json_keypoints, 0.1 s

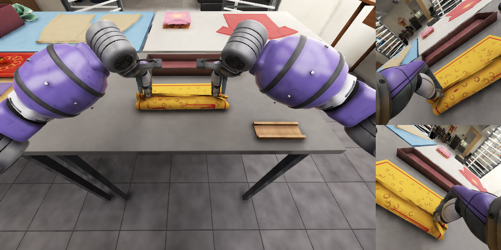R 597 -93 54, 0 0 -100, 100 1 0, 0, tips 14 39 125, 20 49 125, 4 48 126, -13 47 121. L 594 131 56, 0 0 -100, -100 -1 0, 0, tips 14 -37 126, 17 -50 125, 4 -47 125, -12 -47 122. Base. Camera 191 0 388, 62 0 -79, 0 -100 0
{"right": {"points": [597.6, -92.9, 174.3, 587.2, -93.0, 54.4, 607.2, -92.7, 54.3], "thumb": [14.3, 39.4, 125.4], "index": [20.0, 49.1, 125.1], "middle": [4.0, 48.5, 125.9], "ring": [-12.8, 47.2, 121.1]}, "left": {"points": [594.0, 130.8, 175.9, 584.1, 130.6, 55.9, 604.1, 130.8, 55.9], "thumb": [13.7, -37.1, 125.6], "index": [17.2, -50.0, 125.2], "middle": [3.6, -46.9, 125.4], "ring": [-12.4, -47.1, 121.9]}, "base": [0.0, 0.0, 0.000]}

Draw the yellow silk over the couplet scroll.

{"right": {"points": [605.2, -93.0, 174.8, 589.9, -93.1, 54.8, 619.8, -92.8, 54.7], "thumb": [15.3, 30.9, 123.9], "index": [21.1, 64.1, 126.1], "middle": [3.9, 64.7, 125.9], "ring": [-13.3, 62.6, 122.2]}, "left": {"points": [601.6, 130.8, 175.9, 587.2, 130.6, 55.8, 616.4, 130.9, 55.9], "thumb": [15.4, -30.5, 124.1], "index": [21.0, -63.0, 125.8], "middle": [4.2, -62.1, 125.4], "ring": [-13.0, -65.0, 122.9]}, "base": [0.1, -0.2, 0.000]}
